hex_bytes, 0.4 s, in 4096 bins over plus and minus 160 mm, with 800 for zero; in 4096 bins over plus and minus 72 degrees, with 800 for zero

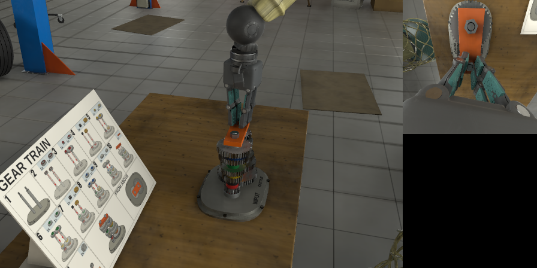R 100 486 976, 0 100 0, -87 0 50, 16. Base. Camera 688, 0 48 88, 100 -1 0

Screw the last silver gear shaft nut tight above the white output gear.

8008007FF80080680658B800800800
